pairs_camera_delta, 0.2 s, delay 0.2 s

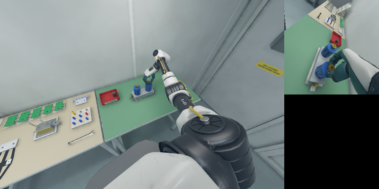R 59 -108 811, 0 64 77, -98 17 -14, 17, tips 17 31 124, 23 62 124, 6 64 125, -10 40 61, -21 39 55. Base. Head -34 50. Camera 701, 0 -64 -77

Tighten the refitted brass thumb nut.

position x=-1 y=-1 z=+0 rotation rx=+0.1 ry=+18.9 rz=+22.4 grip=-13 thumb thumb_x=-1 thumb_y=+10 thumb_z=-3 index index_x=+0 index_y=-3 index_z=+0 middle middle_x=+1 middle_y=-6 middle_z=-2 ring ring_x=+0 ring_y=+1 ring_z=-3 little little_x=+0 little_y=+1 little_z=-3 | base forward=+0 left=+0 turn_left=+0.0
